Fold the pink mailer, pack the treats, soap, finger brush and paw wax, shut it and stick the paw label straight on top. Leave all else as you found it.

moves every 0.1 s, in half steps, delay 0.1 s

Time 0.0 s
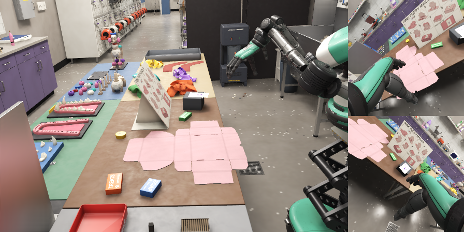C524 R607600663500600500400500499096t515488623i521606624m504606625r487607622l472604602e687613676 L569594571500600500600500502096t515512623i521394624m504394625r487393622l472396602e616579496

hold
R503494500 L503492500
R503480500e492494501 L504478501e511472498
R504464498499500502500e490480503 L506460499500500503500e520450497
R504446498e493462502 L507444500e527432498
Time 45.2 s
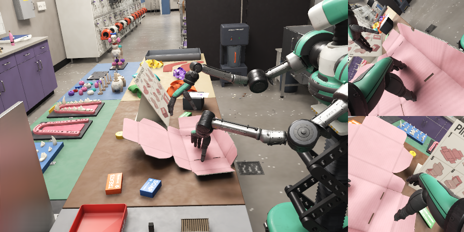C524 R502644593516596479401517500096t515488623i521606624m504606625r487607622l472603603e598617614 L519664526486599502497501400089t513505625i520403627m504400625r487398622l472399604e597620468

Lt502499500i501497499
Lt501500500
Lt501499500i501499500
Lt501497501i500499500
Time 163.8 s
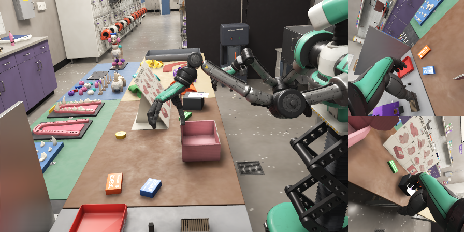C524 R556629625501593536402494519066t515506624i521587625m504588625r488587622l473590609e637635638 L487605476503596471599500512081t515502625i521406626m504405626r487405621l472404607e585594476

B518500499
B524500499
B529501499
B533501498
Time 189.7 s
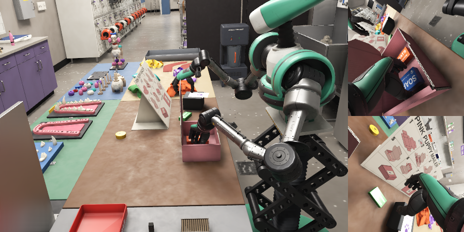C524 R505629629502593536402494521066t515506624i521587625m504588625r488587622l473590609e586635639 L515661530471596501497500400078t515501624i521408626m504408625r488408621l473406607e572624437

L499498454
L498498446
L498500443t500500499
L498500443t500499499
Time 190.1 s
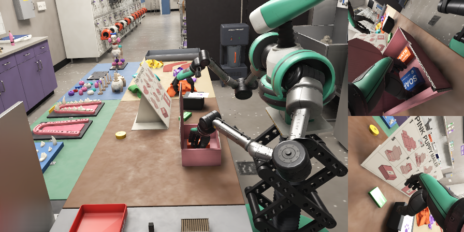C524 R505629629502593535402494521066t515506624i521587625m504588625r488587622l473590609e586635639 L515661520471596501497500400078t515501625i521408626m504408625r488408621l473406607e575619431

L498500443
L498500443
L499500442
L500500444
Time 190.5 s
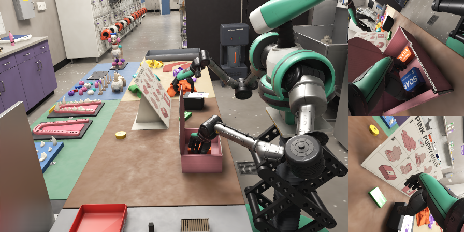C524 R505629629502593535402494521066t515506624i521587625m504588625r488587622l473590609e586635639 L514661509471596501497500400077t515500624i521408626m504408625r488408621l473406607e581612424

L499500452
L498500463t500500501
L500500480
hold
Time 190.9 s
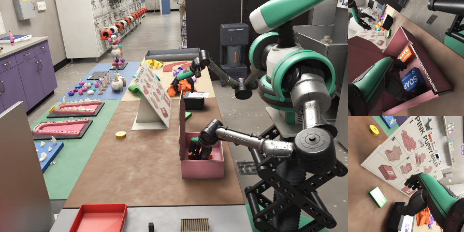C524 R505629629502593536402494521066t515506624i521587625m504588625r488587622l473590609e586635639 L514661501470596501497500400077t515500624i521408626m504408625r488408621l473406607e585604420

L500500500
hold
Lt500499500
L502492501t500496500i500505500m500506500r500506500l500511502
L504482508t500491500i500510500m500511500r500512500l500516502
L506456509t500490500i500511500m500512500r500512500l500516501
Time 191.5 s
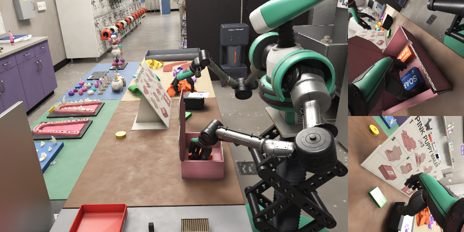C524 R505629629502593536402494521066t515506624i521587625m504588625r488587622l473590609e586635639 L514660500471596501497500400075t515499625i521409626m504409625r488409621l473408608e585604419

L506422505t500490500i500511500m500512500r500512500l500512500
L507400490t500491500i500512500m500512500r500511500l500505500
L508396476t500491500i500507500m500505500r500505500l500503500
R502506501493504502500 L509412449t500490500i500506500m500505500r500505500
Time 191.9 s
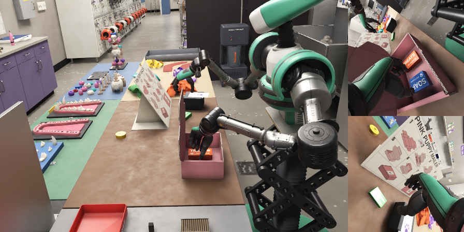C524 R505629629502593536402494521066t515506624i521587625m504588625r488587622l473590609e586635639 L516647501470595501497500400048t515487625i521423626m504424625r488424622l473426609e585598418

R502518501478510506500 L506436422t500498500m500501500
R502528501468514509500 L507458402t500494499i500506499m500505500
R500530503463514509500 L503470394501498498500t500497500i500501500m500502500e559368502
R502532504463516509500 L499474392t500493499i500503500
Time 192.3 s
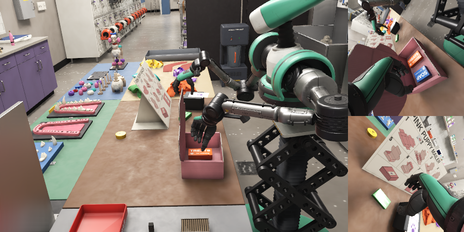C524 R505631628501596527404494526066t515506624i521587625m504588625r488587622l473590609e589639636 L517634490470596501496500400036t515480625i521429626m504428625r488429621l473426609e593574414

R501534506463516509500 L492476391t500499500i500498500
R502534504464516511500 L481480393
R500532503464516511500 L462484398
R503534502464516511500 L446488406
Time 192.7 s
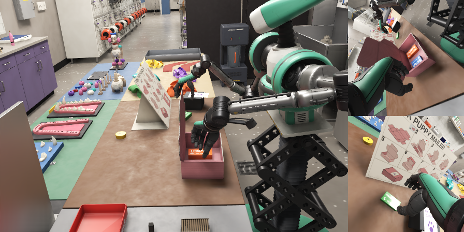C524 R505639628494600498408496538066t515506624i521587625m504588625r488587622l473590609e597644629 L516628465471596501497500400030t515476624i521430625m504430625r488429621l473427609e602561415

R502534504466516509500 L433492414
R502528504472512507500 L443496436
R500514500485506504500 L469498469
L490498493
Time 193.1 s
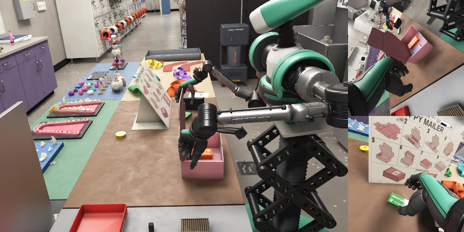C524 R505645628487596476412500548066t515506624i521587625m504588625r488587622l473590609e603648621 L504626448471596502497501400032t515476624i521429625m504430625r488429621l473427609e595572414

R502498501
hold
hold
hold
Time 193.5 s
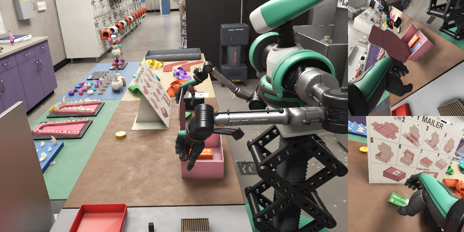C524 R505646628486596474413500549066t515506624i521587625m504588625r488587622l473590609e603648620 L503625447471596501497500400032t515476624i521429625m504430625r488429621l473427609e594574414

hold
L500500500
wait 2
R498524499
R497548500
R498564499
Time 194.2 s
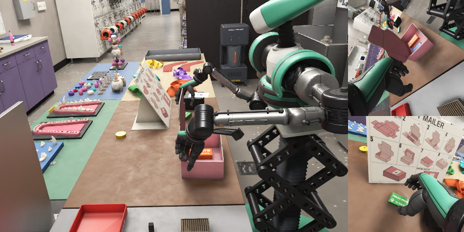C524 R505649628486596475413500549066t515506624i521587625m504588625r488587622l473590609e604649620 L503626447471596501497500400032t515476624i521429625m504430625r488429621l473427609e594574414

R500562500
R500562500
R500558500
R500538500
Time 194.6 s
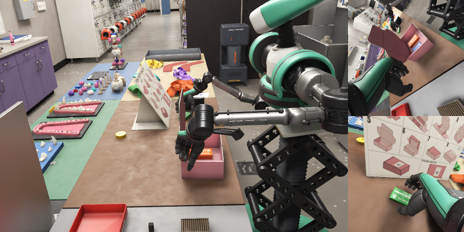C524 R505662628486596474412500548066t515506624i521587625m504588625r488587622l473590609e610649617 L503626447471596501497500400032t515476624i521429625m504430625r488429621l473427609e594574414

L500500500
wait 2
Rt500508500i500493500m500494500r500495500l500495500
Rt500513500i500487500m500489500r500489500l500489500
Rt500514500i500487500m500488500r500488500l500489500
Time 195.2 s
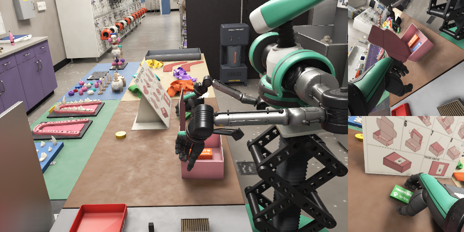C524 R505665628486596475413500548066t515506624i521587625m504588625r488587622l473590609e612650615 L503626447471596501497500400032t515476624i521429625m504430625r488429621l473427609e594574414

Rt500511500i500488500m500488500r500488500l499489500
Rt500509500i500496500m500489500r500489500l500490500
Rt500499500i500501500m500495500r500495500l500495500
Rt501500500i500499500m501500500l500495500
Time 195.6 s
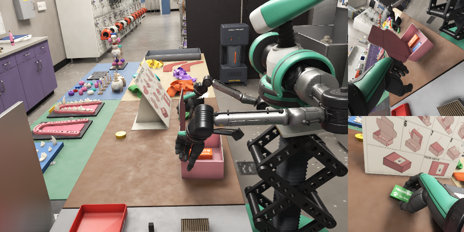C524 R505665628486596475413500548037t515520624i521572625m504572626r488572622l472574609e612650615 L503626447471596501497500400032t515476624i521429625m504430625r488429621l473427609e594574414

Rt500507499i500496500m501500499r500499500
Rt500515497i499492499m500498499
Rt500515497i499492498m500496498r500497499
Rt500515497i499490498m500494499l500499500
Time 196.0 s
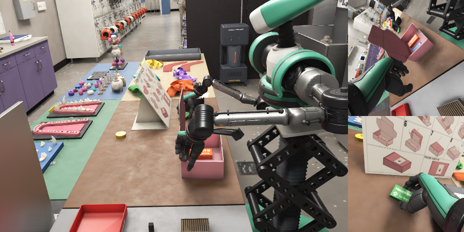C524 R505665628486596475413500548036t516520624i521572625m504572625r488571622l472570609e612650615 L503626447471596501497500400032t515476624i521429625m504430625r488429621l473427609e594574414

Ri500490498r500496499
Rr500497499
Rt500515497l500499500
hold
R501492498
R503458490498498499500
